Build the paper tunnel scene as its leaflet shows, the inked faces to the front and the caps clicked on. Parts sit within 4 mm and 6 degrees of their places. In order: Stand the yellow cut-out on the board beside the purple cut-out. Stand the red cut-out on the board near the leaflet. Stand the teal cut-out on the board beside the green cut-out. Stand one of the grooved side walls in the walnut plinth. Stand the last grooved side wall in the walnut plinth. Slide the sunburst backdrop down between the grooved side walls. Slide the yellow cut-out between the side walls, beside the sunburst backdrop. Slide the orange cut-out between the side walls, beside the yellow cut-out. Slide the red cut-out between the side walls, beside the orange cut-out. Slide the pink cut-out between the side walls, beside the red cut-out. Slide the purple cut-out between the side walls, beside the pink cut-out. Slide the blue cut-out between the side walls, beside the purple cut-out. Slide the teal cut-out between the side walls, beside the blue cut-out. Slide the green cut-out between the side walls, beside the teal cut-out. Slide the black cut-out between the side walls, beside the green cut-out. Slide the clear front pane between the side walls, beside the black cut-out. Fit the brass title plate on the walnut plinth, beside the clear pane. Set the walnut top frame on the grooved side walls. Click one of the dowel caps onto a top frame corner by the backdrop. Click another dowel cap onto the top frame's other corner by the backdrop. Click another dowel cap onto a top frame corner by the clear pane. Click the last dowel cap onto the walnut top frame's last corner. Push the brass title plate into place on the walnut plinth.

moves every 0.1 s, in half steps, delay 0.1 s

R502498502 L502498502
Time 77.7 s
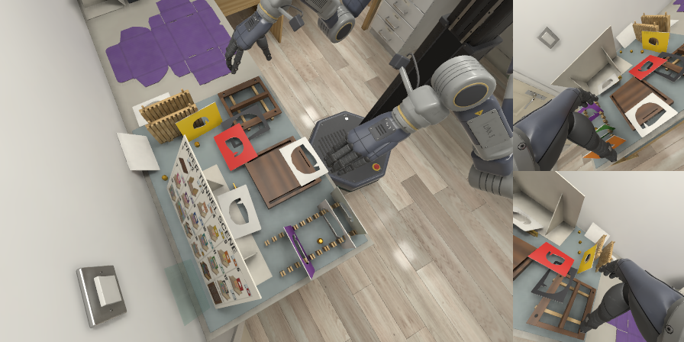C571 R491643388500600500407500462096t515488623i521606624m504606625r487607622l472604602e561645431 L553634311500600500593500538096t515512623i521394624m504394625r487393622l472396602e634629294

R518498509
R542500519
R555500525
R553498523
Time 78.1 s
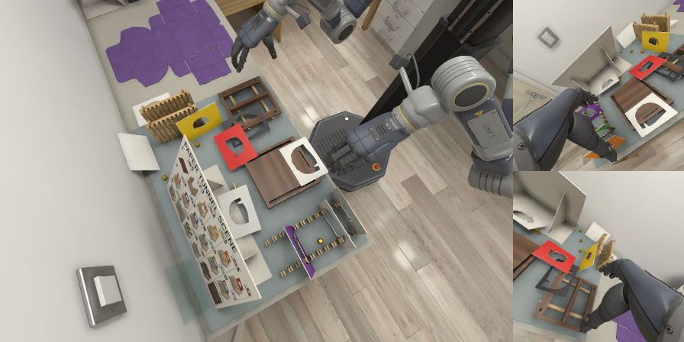C571 R497643391500600500407500462096t515488623i521606624m504606625r487607622l472604602e563647432 L553634311500600500593500538096t515512623i521394624m504394625r487393622l472396602e634629294

R535498516
R516500507
hold
R500500502
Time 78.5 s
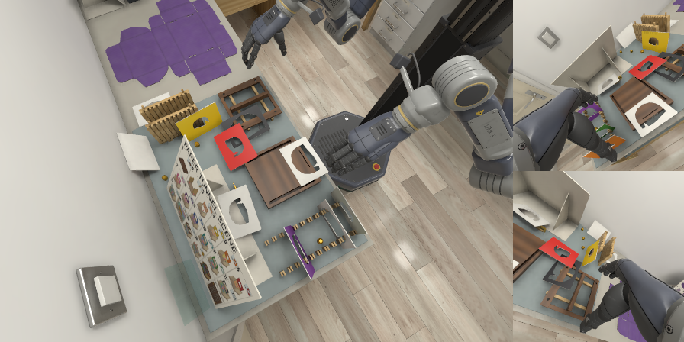C571 R503643393500600500407500462096t515488623i521606624m504606625r487607622l472604602e567650434 L553634311500600500593500538096t515512623i521394624m504394625r487393622l472396602e634629294

hold
hold
hold
R503496504
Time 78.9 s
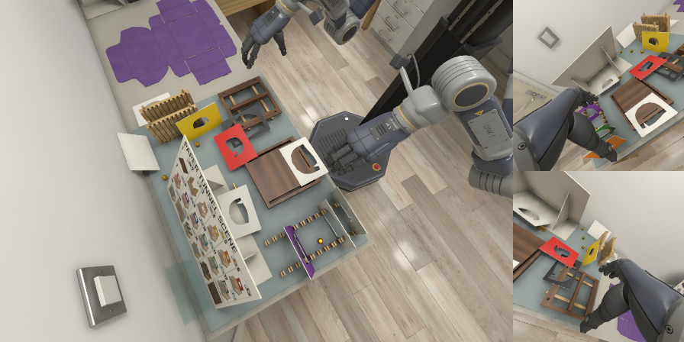C571 R503643393500600500407500462096t515488623i521606624m504606625r487607622l472604602e567650434 L553634311500600500593500538096t515512623i521394624m504394625r487393622l472396602e634629294

hold
R501498504
hold
hold
B501501500
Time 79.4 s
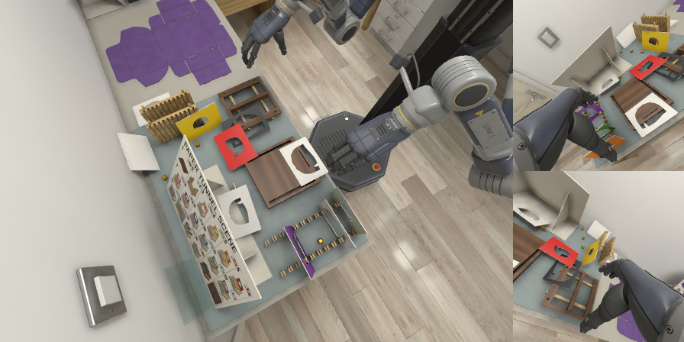C571 R503643393500600500407500462096t515488623i521606624m504606625r487607622l472604602e567649434 L553634311500600500593500538096t515512623i521394624m504394625r487393622l472396602e634629294

B507505502
L500500502 B518512506
B530519511
B539525514
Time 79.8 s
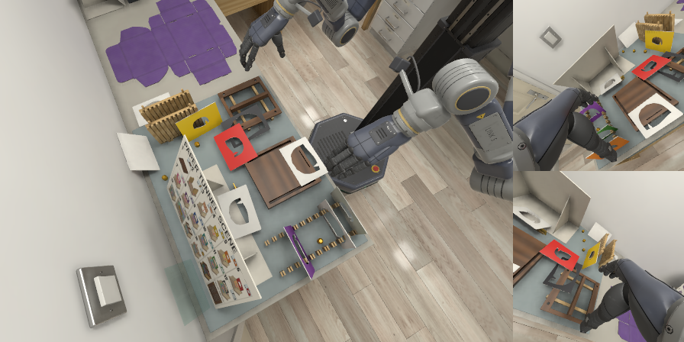C571 R500642388500600500408500461096t515488623i521606624m504606625r487607622l472604602e565649430 L551633306500600500592500539096t515512623i521394624m504394625r487393622l472396602e633629291

B546530515
B548532516
B547531516
B542527515
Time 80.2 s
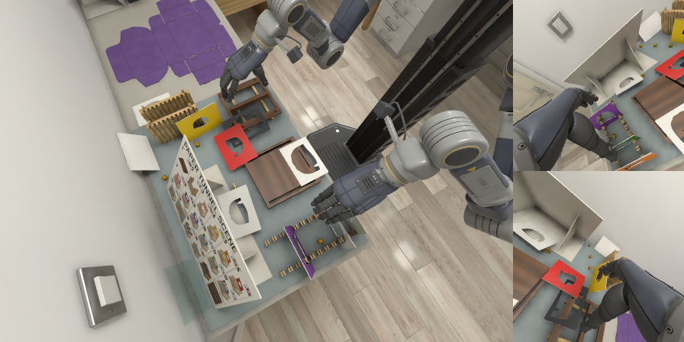C571 R487643360500600500410501457096t515488623i521606624m504606625r487607622l472604602e551649408 L542634281500600500590499543096t515512623i521394624m504394625r487393622l472396602e625629272

B534522512
B524516508
B513508504
hold
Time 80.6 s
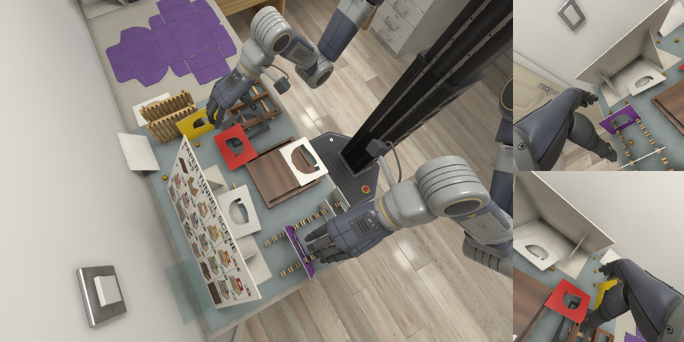C571 R480643342500600501411500454096t515488623i521606624m504606625r487607622l472604602e541650390 L537634264500600501589500546096t515512623i521394624m504394625r487393622l472396602e620629256

hold
hold
hold
hold
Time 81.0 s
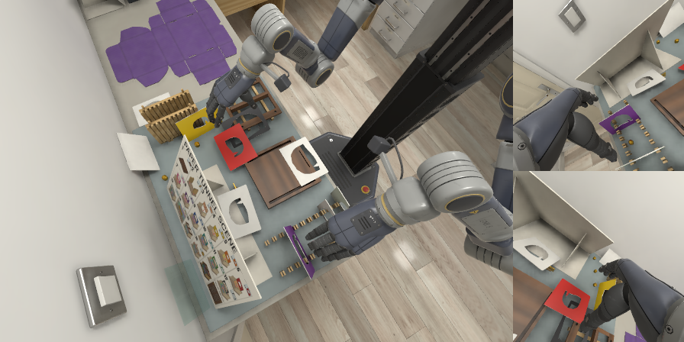C571 R481642343500600500411500454096t515488623i521606624m504606625r487607622l472604602e541650389 L538633266500600500589500546096t515512623i521394624m504394625r487393622l472396602e620629256

R500500498 L500500498
Rr500498500
Ri501500500m501500500r500475500l501490505 L503496506
Ri502500500m502500500r501445484l504460505
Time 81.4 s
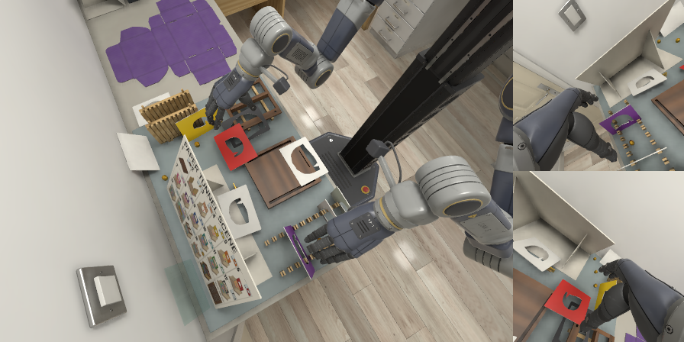C571 R480643342500600500411500454096t515488623i521606624m504606625r487604622l472604602e541650389 L537634265500600500589500546096t515512623i521394624m504394625r487393622l472396602e620629256

Ri502500500r502442458l507438483
Rr502465448l506450456
Rr501489468l503478457 L500500502
Rl500499478
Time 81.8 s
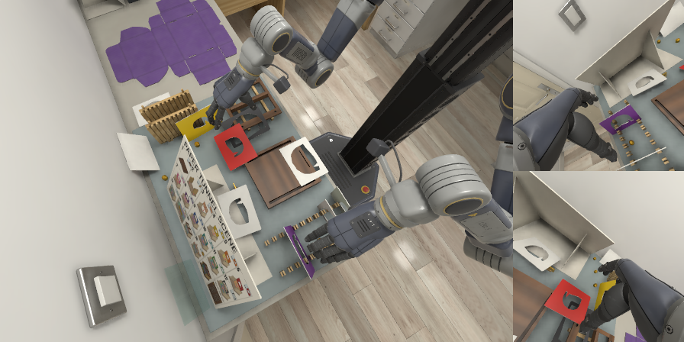C571 R480643343500600500411500454096t515488623i523605624m506606625r489541581l478540585e541650389 L537633265500600500589500546096t515512623i521394624m504394625r487393622l472396602e620629256

Rr501500498l500501494
R501500504500502500500t500505501i500492501m500495500r500501495l500501496 L499498506
R496504511500508498500t500512501i500485501m500488500 L491494516502504502500
R491508518500516498500t500513501i501486500m500488500 L478492526503508504500
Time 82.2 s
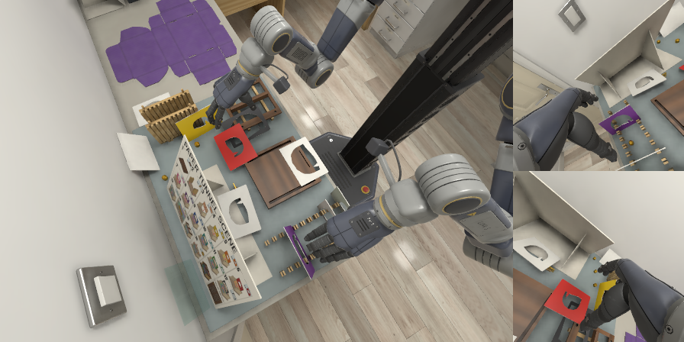C571 R480643343500600500411500455095t515491624i523600625m506603625r490540567l478539561e541650389 L537633266500600500589500546096t515512623i521394624m504394625r487393622l472396602e620629256

R488510522498520498500t500513500i501489500m500488500 L466492535505510503500
R486510523497522496500t500512500i500488500m500488500 L456494538509512503500
R482514526499528496500t500513500i500487500m500488500 L447494542511516504500
R478518526499534496500t500512500i500488500m501488500 L443492545511518504500
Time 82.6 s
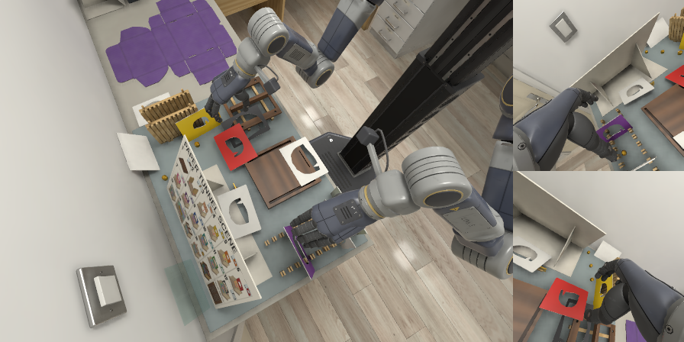C571 R477645347503600499405502470061t515508624i524582625m506586625r490540566l478539560e541650390 L529632273498600506592499538096t515512623i521394624m504394625r487393622l472396602e613628256

R478520526499536494500t500511500i500488500m501488500 L441492547511518504500e451486501
R476520527499536494500t500510500i500488500m500488500 L441492547511516504500e454486502
R476520527499536494500t500509500i500493500m500488500 L441494545511516504500e455490508
R477520529499536496500t500510500i500494500m500493500 L445494544511516506500e457492512
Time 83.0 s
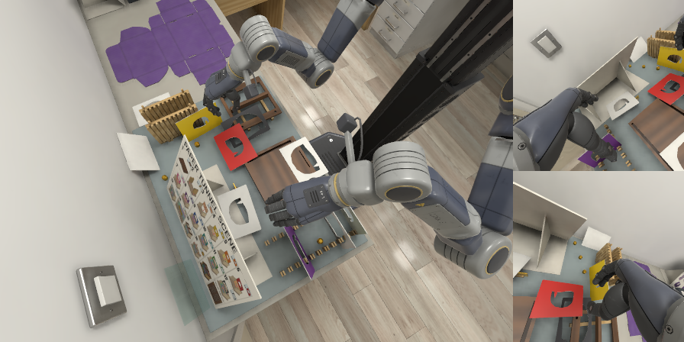C571 R472650352506600497400506496031t515522624i524566626m506571625r490540566l478539560e541650389 L515631283497599514597499525096t515512623i521394624m504394625r487393622l472396602e602625256

R477520529499536496500t500503500m500494500 L454494537509512505500
R475518529499536494500t500504500 L463494531509510505500
R475518529497538494500t500505499i499497499m500497499 L472494523507508503500
R477520529499538496500t501518494i499491497m499492496r500500498l501500498 L482496515504506501500
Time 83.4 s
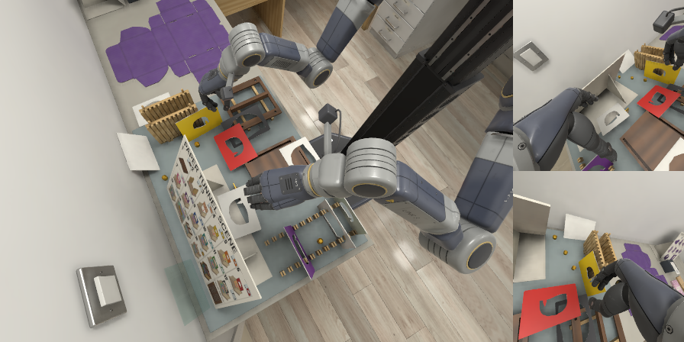C571 R466654358509599493403511524019t515529625i524562625m506563625r490540566l478539560e540649388 L505630291496598522599500516096t515512623i521394624m504394625r487393622l472396602e594623258

R479520528499536496500t500505499i500498499m500497499r501500500l501500500 L492498510
R476520527499536494500t501510497i499496499m500495498r500500498l500500498 L501498504500500502500
R476520527499536494500t499492503i501506502m500504502r500500501l500500501
R477520529499536496500m500504502
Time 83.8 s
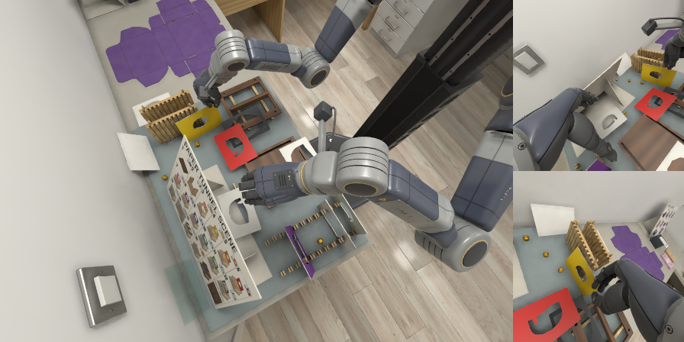C571 R461659364511599490414515549001t516541621i523557624m506557623r490540565l479539558e537647387 L503629292496597523599501514096t515512623i521394624m504394625r487393622l472396602e592623259

R479518528499536496500
R480518526499534496500i500501500
R480516524497532496500
R482516524499528496500
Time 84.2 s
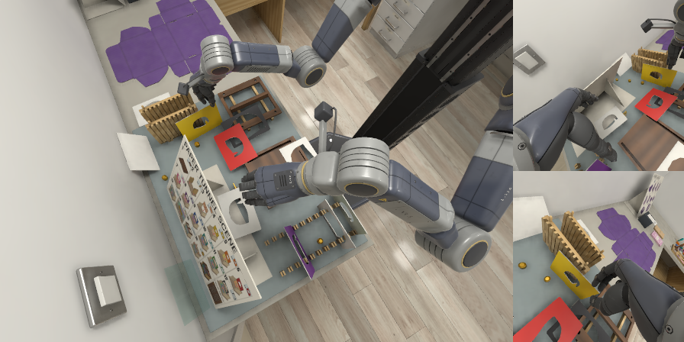C571 R456663369511598486429518568015t515532624i524562625m506562625r490540566l479539560e534644386 L503630292496597523599501514096t515512623i521394624m504394625r487393622l472396602e592623259

R485512519499522496500
R490508514500518498500
R492506512500514498500
R495506509500512498500
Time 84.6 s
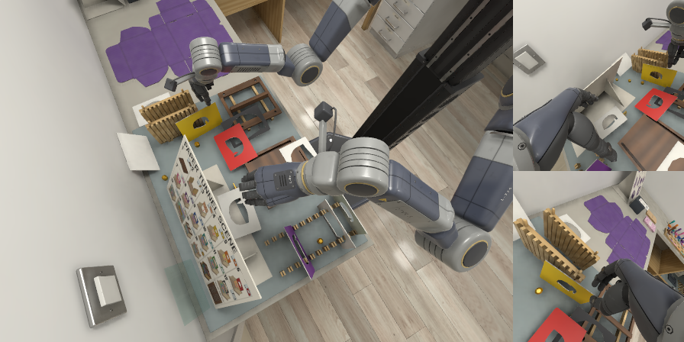C571 R452666373511598483444520580015t515532624i524562625m506562625r490540566l479539560e531642385 L503630292496597523599501514096t515512623i521394624m504394625r487393622l472396602e592623259

R497502505
hold
R502498502
hold
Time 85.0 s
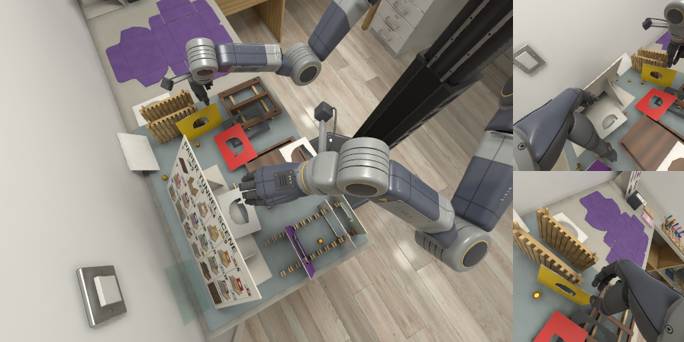C571 R452667374511598483447521582015t515532624i524562625m506562625r490540566l479539560e529641384 L503630292496597523599501514096t515512623i521394624m504394625r487393622l472396602e592623259

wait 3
L503498504
hold
hold
R502502502
R502514498
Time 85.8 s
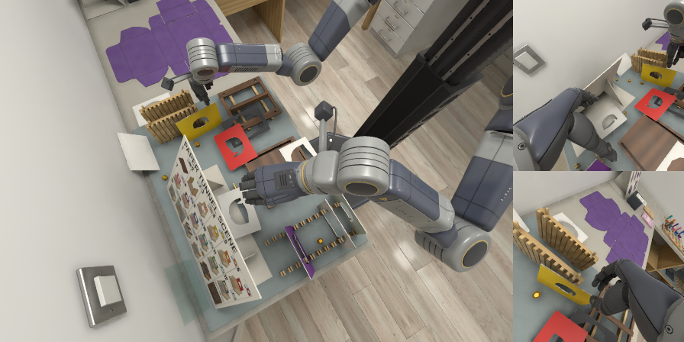C571 R452667374511598483447521582015t515532624i524562625m506562625r490540566l479539560e530641384 L504629293496597523599501515096t515512623i521394624m504394625r487393622l472396602e592623259

R503526495
R505530495
R506526497
R506522497
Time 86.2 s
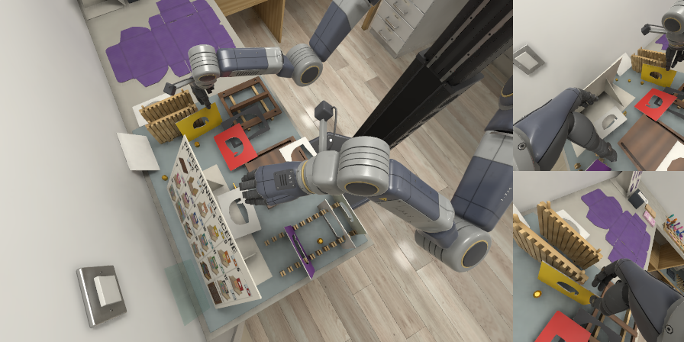C571 R452672373512598483447521582015t515532624i524562625m506562625r490540566l479539560e531642385 L503629293496597523599501514096t515512623i521394624m504394625r487393622l472396602e592623259

R506520497
R504512497
R502504500
hold
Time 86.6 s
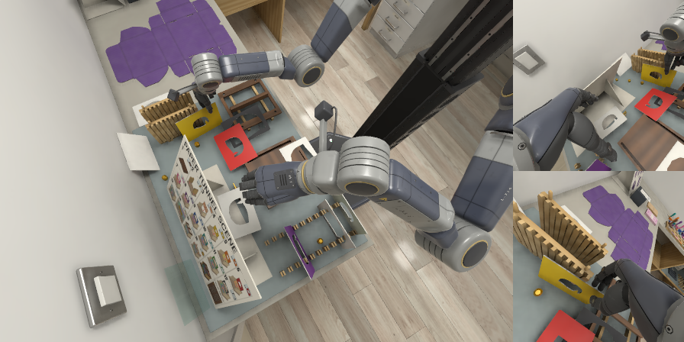C571 R453676372511598483447521582015t515532624i524562625m506562625r490540566l479539560e532643385 L504629293496597523599501514096t515512623i521394624m504394625r487393622l472396602e592623259

hold
Rt500505500i500496500m500495500
hold
Rt500505500i500495500m500495500
Rt500505500i500495500m500495500
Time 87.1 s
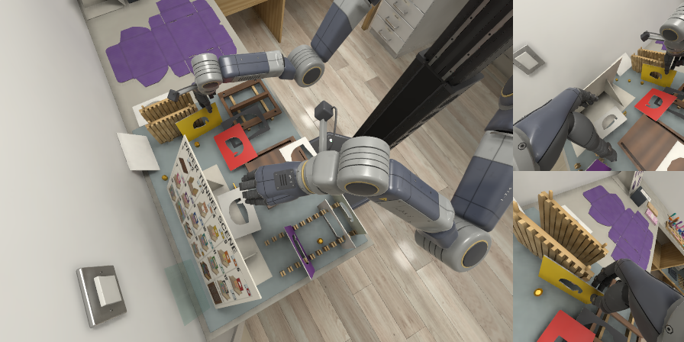C571 R453676372511598483447521582007t515536624i524558625m506558625r490540566l479539560e532643385 L504629293496597523599501514096t515512623i521394624m504394625r487393622l472396602e592623259

Rt500504500i500495500m500495500
Rt500505500i500495500m500495500
Rt501504498i499498499m500498498
Rt502514494i498495497m500494496r500500498l500500498
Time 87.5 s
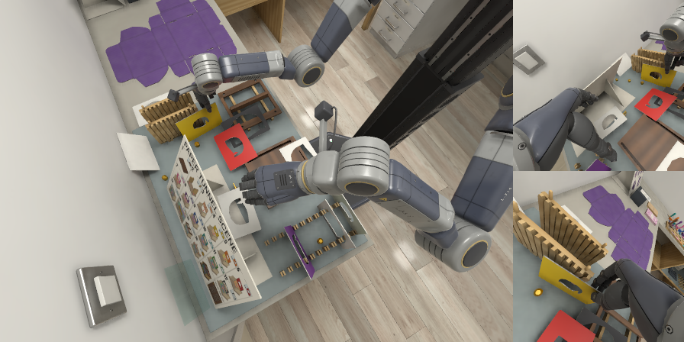C571 R453676372511598483447521582000t515539625i524553626m506553626r490540566l479539560e532643385 L504629293496597523599501514096t515512623i521394624m504394625r487393622l472396602e592623259

Rt503523490i497491496m499490494r500500497
Rt503524489i498489495m499489494r500500497l501500497
Rr500500497
Rr500500497l501501498
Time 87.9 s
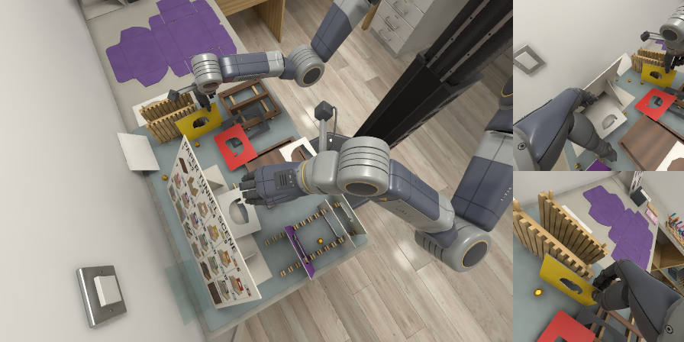C571 R453676372511598483447521582000t515542624i524553625m507553625r490540563l479539557e532643385 L503629293496597523599501514096t515512623i521394624m504394625r487393622l472396602e592623259

Rr500500497l501501498
R502490500t502522490r500500497l500500498 L499496504501500496500
R504472497l500500498 L494490509502496489500
R511452492r500501497l500500498 L488482514505494483500
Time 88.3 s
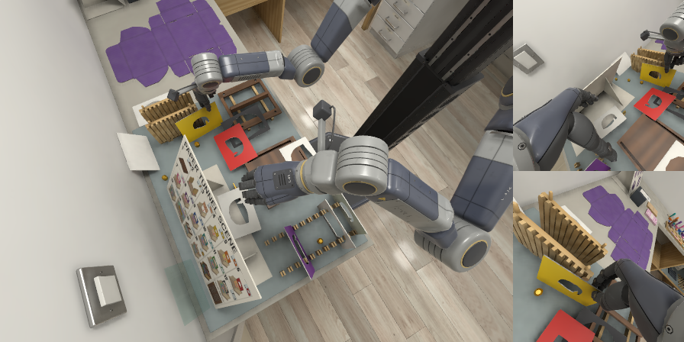C571 R453675372512598483447521582000t515542624i524553625m507553625r490540559l479540554e532643385 L503629293498597524599498515096t515512623i521394624m504394625r487393622l472396602e591623259

R518436489500498500500 L483478517506492477500
R544442482500492500500l500501498 L481478518508490474500
R581464477500482502500 L483478517508490474500
R609486474500474502500m498489494r499501499 L486482515506492479500
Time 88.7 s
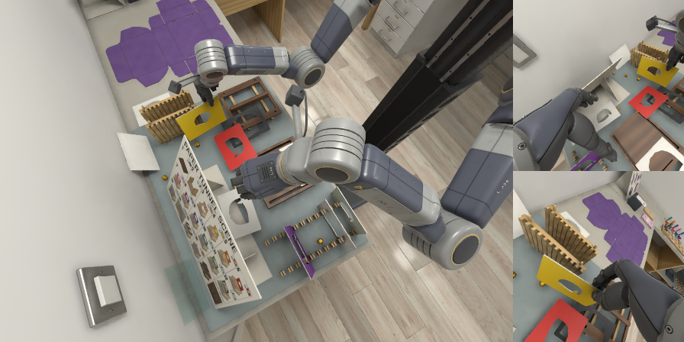C571 R459663368512598483443520580000t515542624i524553625m507553625r490541557l479541552e532642383 L500625296514595529596480521096t515512623i521394624m504394625r487393622l472396602e581614261

R619494473500472502500 L492484512503496485500
R621496470500472502500 L497490507503498491500
R618498465500470502500i497490496r500502499l500501500e583530499 L499496504
R615498461502468500500e595522483
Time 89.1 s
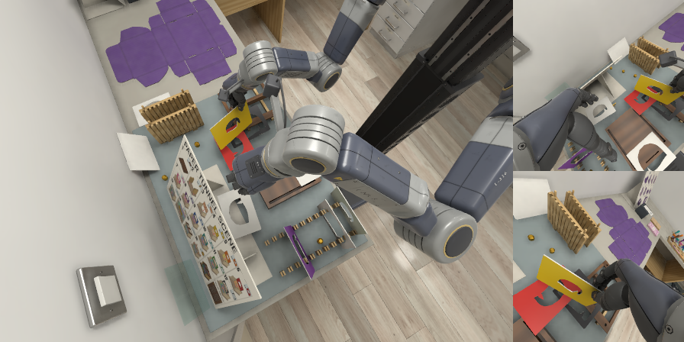C571 R485662362512598486428518566000t515542624i524553625m508553625r490542556l478541551e547652387 L498622299522592532592469523096t515512623i521394624m504394625r487393622l472396602e574608263

R614498455502468502500e593516485
R611498448500466502500e581510496
R605498439500464502500e565506501
R597496428502462502500e546500498
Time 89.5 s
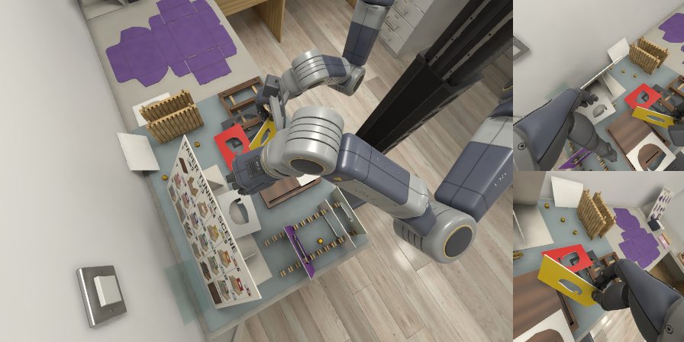C571 R509661351513599490413516546000t515542624i524553625m508553625r490543556l478542551e567656385 L498622298522592532592470523096t515512623i521394624m504394625r487393622l472396602e573608263

R587496417503460504500e529498493
R575496407501458504500e517494483
R563496399500458502500
R550496392500458502500
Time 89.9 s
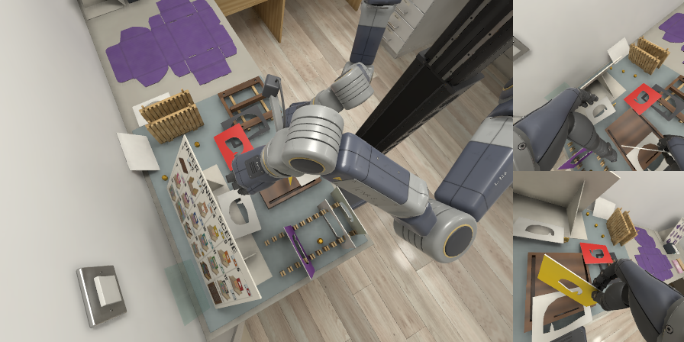C571 R526661332512599495402513518000t515542624i524553625m508553625r490543556l478542551e575656384 L498622298522592532592470523096t515512623i521394624m504394625r487393622l472396602e573608263

R537494386499458504500
R520494383499460504500
R505496381498462502500
R493496381498464502500
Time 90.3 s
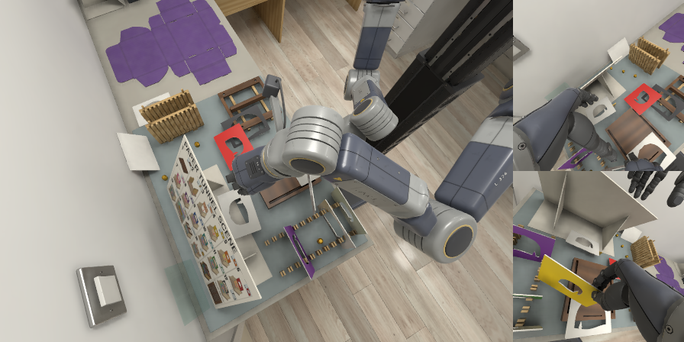C571 R532660307510599500401510488000t515542624i524553625m508553625r490543556l478542551e575651373 L498622298522592532593470523096t515512623i521394624m504394625r487393622l472396602e573608263

R483496383499466504500
R478496386499468504500
R477496392498470502500
R479504416498476502500
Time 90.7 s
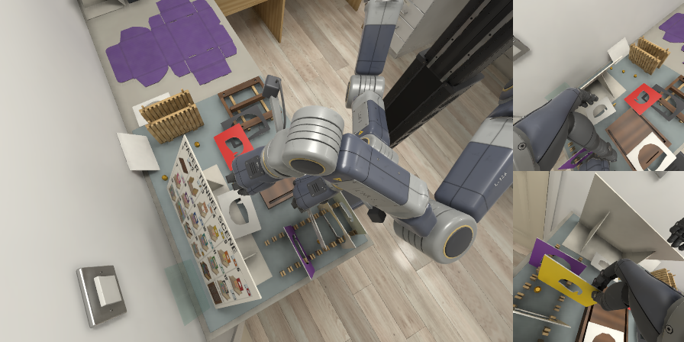C571 R530659284508600503406509466000t515542624i524553625m508553625r490543556l478542551e571641359 L498622298522592532593470523096t515512623i521394624m504394625r487393622l472396602e574608263

R485520450496484503500
R494524477496492501500
hold
hold
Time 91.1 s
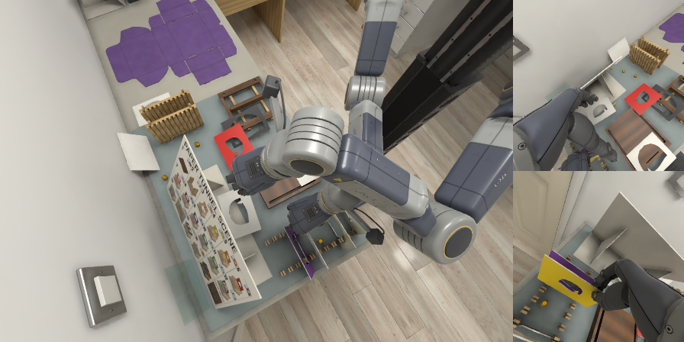C571 R527663270507600504412508454000t515542624i524553625m508553625r490543556l478542551e568634353 L498622298522592532593470523096t515512623i521394624m504394625r487393622l472396602e574608263

hold
hold
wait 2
R499498504
L501498504
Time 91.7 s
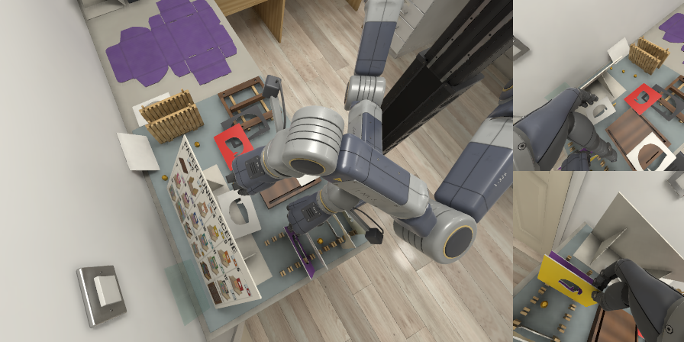C571 R526663271507600503411507454000t515542624i524553625m508553625r490543556l478542551e568634354 L498622298522592532593470523096t515512623i521394624m504394625r487393622l472396602e574608263

hold
hold
R501518506496498501500
R503538508494498501500
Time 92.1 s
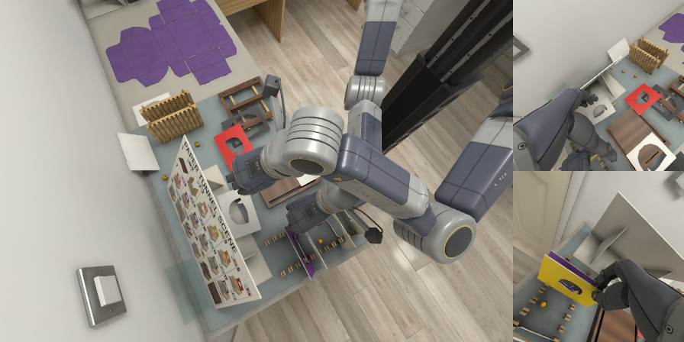C571 R526663271506600503412507454000t515542624i524553625m508553625r490543556l478542551e568634354 L498622298522592532593470523096t515512623i521394624m504394625r487393622l472396602e573608263

R503546506496498501500
R503542504t503522490m497488494
R501536504
R500526502
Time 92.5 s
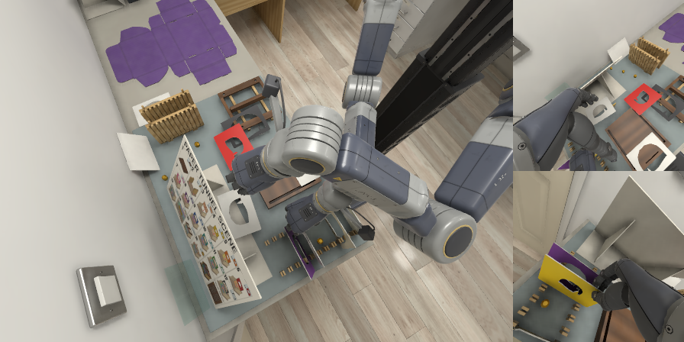C571 R526673271506600501412506453000t515542624i524553625m504553625r490543556l478542551e568639357 L498622298522592532593470523096t515512623i521394624m504394625r487393622l472396602e573607263

R500512502m502491495
hold
hold
hold
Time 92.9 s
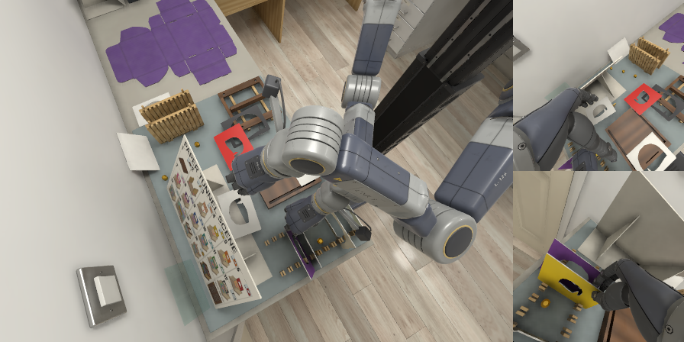C571 R526676271506600501412506453000t515542624i524554625m505553625r490543556l478542551e568639358 L498622298522592532593470523096t515512623i521394624m504394625r487393622l472396602e573607263

hold
Lr500502500
Rt502522490m500489494 Li501500500m501500500r500520501l501508504
Li502500500r501551487l503537506
Li502500500m502500500r502561457l507561486
Lr502539448l506551460
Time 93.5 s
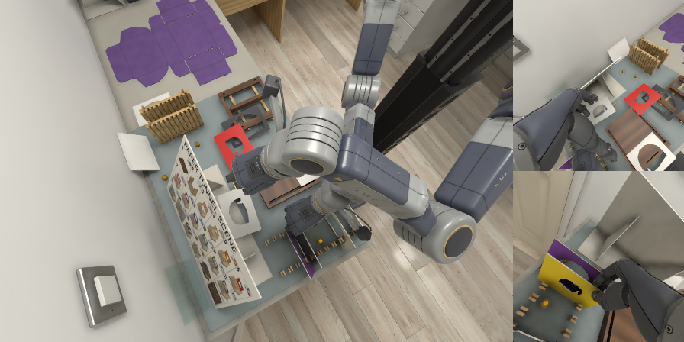C571 R526676271506600501412506453000t515542624i524553625m506553625r490543556l478542551e568639358 L498622298522592532593470523096t515512623i523395624m505394625r488435615l474423609e573608263

Lr502513465l504524457
Lr501501488l500503472
Ll500500492
Rt501516494i498492497m499492496 Lt500496501i500507501m500504500r500500496l500500496
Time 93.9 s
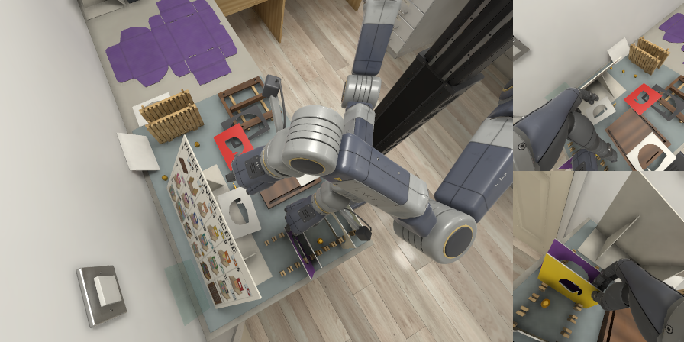C571 R526676271506600501412506453000t516542624i524553625m506553625r490543556l478542551e568639358 L498622298522592532593470523096t515512623i523394624m506394625r490460570l479461562e573607263

Rt500506498i499497499m500497499 Lt500488501i500515501m500512500
Rt500499500i500501500m500501500 Li501514500m500512500
Rt500498500i500502500m500502500 Lt500487500i501511500m500512500
R500494502t500497500i500503500m500503500 Lt500488500i500512500m500512500
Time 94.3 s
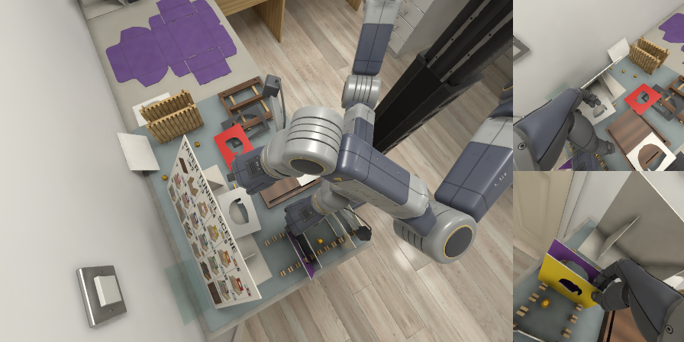C571 R526676271506600501412506453000t516540624i524555625m506554625r490543556l478542551e568639358 L498622298522592532593470523078t515501624i524410625m506406625r490460566l479461560e573607263

R500474502t500496500i500504500m500504500 Lt500487500i500513500m500512500
R497452507t500496500i500504500m500505500r500498504l501498503e504488487 Lt500487500i500512500m500512500
R490446522t500497500r500499503l500499503 Lt500489500i500512500m500512500
R479452544t500498500r500498506l500498505 Lt500490500i500512500m500512500
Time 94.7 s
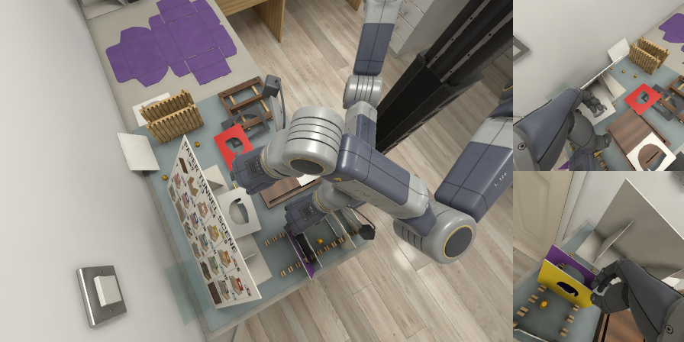C571 R526669272506600501412506453009t515535624i524559625m506559625r490542558l478541553e569638357 L498622298522592532593470523046t515485624i524425625m506421625r490460566l479461560e573607263

R462464574r500499504l500499503 Lt500491500i500512500m500512500
R450472596t500499500r500500504 Lt500490500i500505500m500512500
R446476609r500500502l501500502 Lt500490500i500504500m500505500
R445476611500502502500r500500502 L501500506498502500500t500496500m500505500
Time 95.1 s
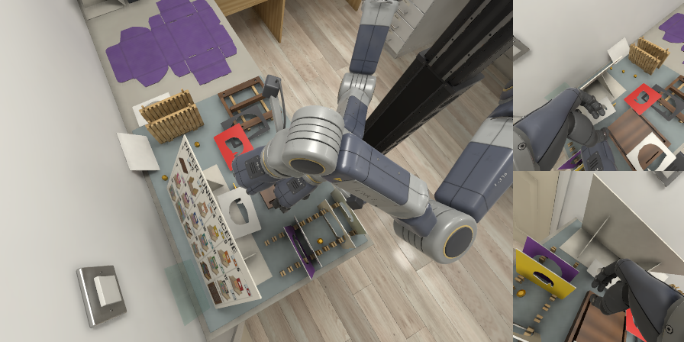C571 R517661288506600500412505453011t515534624i524560625m506560625r490541563l478539556e567644363 L498622298522592532593470523021t515473624i524437626m506437626r490460566l479461560e573607264

R447478611r500500502 L502504512496512501500t500496500
R446478609r500500502l500500502 L501508518492526499500t500496499i499503499m500503499
R444476609r500499501 L499514529486540499500t501486496i499507498m500507497r500499498l501499498e483486509
R444476609r500499501 L496520537482552499500t500499500i500499500m500499500r500499500l500499500e478484514
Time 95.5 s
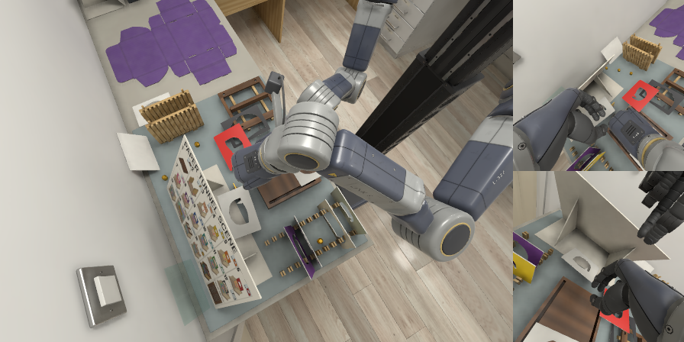C571 R505656312505600500412504453011t515534624i524560625m506560625r490541566l478539559e565650373 L498624300526593525595470512011t515466624i523441625m506440625r490460566l479461560e573607264

R445478611 L498524543481558497500i500497501m500498501e475488521
R446478609500500502500 L500524545479560498500r500500501l500500501e474486523
R446476609 L501528542480562500500i500499500
R446476609e472496503 L503530542480562500500
